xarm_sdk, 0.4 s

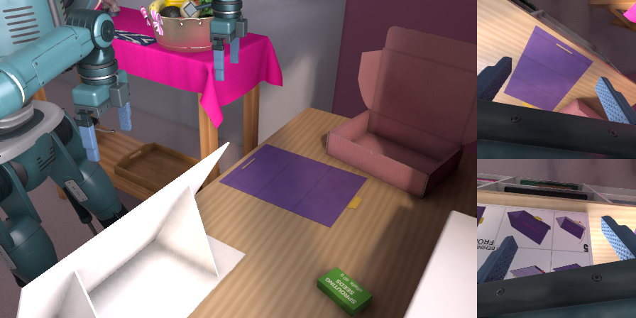R 327 -133 258, 0 0 -100, 0 100 0, 110. L 457 200 296, 0 0 -100, 0 100 0, 110. Base. Camera 760 -761 674, -23 81 -54, 96 28 0
right.set_servo_cartesian([326.6, -132.8, 257.8, 179.9, 0.0, 180.0])
right.set_gripper_position(850)
left.set_servo_cartesian([457.2, 200.2, 295.9, 180.0, 0.0, -179.9])
left.set_gripper_position(850)
base.move(0.0, 0.0, 0.0)

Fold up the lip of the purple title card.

right.set_servo_cartesian([326.6, -132.3, 257.8, 180.0, 0.0, 180.0])
left.set_servo_cartesian([456.7, 200.6, 295.5, 180.0, 0.0, -179.9])
base.move(11.7, -26.7, -0.1)
